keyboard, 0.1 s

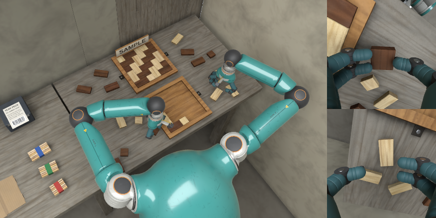R 341 1325 825, 0 100 0, -81 0 59, 44, tips 0 -31 130, 12 30 131, -12 30 131. L 29 1372 618, 0 100 0, -47 0 -88, 28, tips 0 25 130, 12 -21 131, -12 -21 131. Base. Camera 1423, 4 88 47, 100 -5 0

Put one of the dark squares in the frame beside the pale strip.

L> d2 w8 q4 x15
